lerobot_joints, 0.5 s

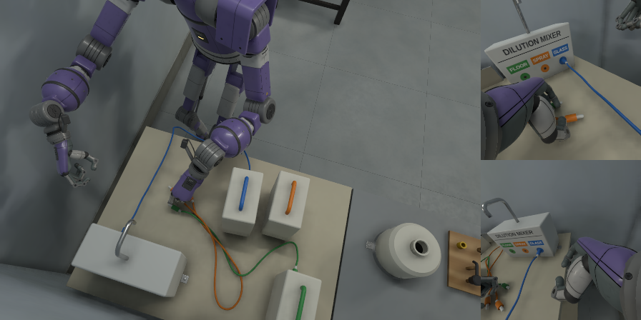R joints 69 16 -29 70 63 -63 25, 625 -18 902, -21 69 -70, 98 17 -13, 12, tips 18 28 106, 18 66 107, 7 43 74, -10 40 66. L joints 32 20 -1 108 29 -72 19, 512 208 815, 3 -32 -95, -100 -9 0, 12, tips 17 -28 106, 18 -66 107, 6 -44 74, -10 -40 66. Torso joints 432. Base. Camera 718 518 1840, -38 -17 -91, -51 86 5
{"right_j1.pos": 69.3, "right_j2.pos": 16.2, "right_j3.pos": -28.8, "right_j4.pos": 70.5, "right_j5.pos": 62.9, "right_j6.pos": -63.3, "right_j7.pos": 25.5, "right_grip.pos": 13, "right_thumb_x.pos": 17.8, "right_thumb_y.pos": 27.6, "right_thumb_z.pos": 106.2, "right_index_x.pos": 17.6, "right_index_y.pos": 66.3, "right_index_z.pos": 107.4, "right_middle_x.pos": 6.6, "right_middle_y.pos": 43.3, "right_middle_z.pos": 74.0, "right_ring_x.pos": -9.8, "right_ring_y.pos": 39.9, "right_ring_z.pos": 66.1, "left_j1.pos": 32.2, "left_j2.pos": 20.5, "left_j3.pos": -1.0, "left_j4.pos": 107.8, "left_j5.pos": 29.5, "left_j6.pos": -72.3, "left_j7.pos": 19.2, "left_grip.pos": 13, "left_thumb_x.pos": 17.5, "left_thumb_y.pos": -27.7, "left_thumb_z.pos": 106.4, "left_index_x.pos": 17.6, "left_index_y.pos": -65.9, "left_index_z.pos": 107.5, "left_middle_x.pos": 6.3, "left_middle_y.pos": -43.5, "left_middle_z.pos": 74.5, "left_ring_x.pos": -10.1, "left_ring_y.pos": -40.2, "left_ring_z.pos": 66.0, "t1.pos": 432.5, "forward.pos": 0.0, "left.pos": 0.0, "turn_left.pos": 0.0}

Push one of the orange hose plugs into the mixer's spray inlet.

{"right_j1.pos": 69.4, "right_j2.pos": 16.2, "right_j3.pos": -28.8, "right_j4.pos": 70.4, "right_j5.pos": 62.9, "right_j6.pos": -63.3, "right_j7.pos": 25.5, "right_grip.pos": 13, "right_thumb_x.pos": 17.7, "right_thumb_y.pos": 27.5, "right_thumb_z.pos": 106.2, "right_index_x.pos": 17.7, "right_index_y.pos": 65.7, "right_index_z.pos": 107.7, "right_middle_x.pos": 6.6, "right_middle_y.pos": 43.3, "right_middle_z.pos": 74.1, "right_ring_x.pos": -9.8, "right_ring_y.pos": 39.9, "right_ring_z.pos": 66.2, "left_j1.pos": 30.8, "left_j2.pos": 18.0, "left_j3.pos": -3.1, "left_j4.pos": 103.2, "left_j5.pos": 26.4, "left_j6.pos": -66.3, "left_j7.pos": 18.5, "left_grip.pos": 13, "left_thumb_x.pos": 17.8, "left_thumb_y.pos": -27.2, "left_thumb_z.pos": 106.4, "left_index_x.pos": 17.4, "left_index_y.pos": -66.5, "left_index_z.pos": 107.6, "left_middle_x.pos": 5.8, "left_middle_y.pos": -43.6, "left_middle_z.pos": 74.6, "left_ring_x.pos": -10.1, "left_ring_y.pos": -40.2, "left_ring_z.pos": 66.1, "t1.pos": 432.5, "forward.pos": 0.0, "left.pos": 0.1, "turn_left.pos": 0.0}
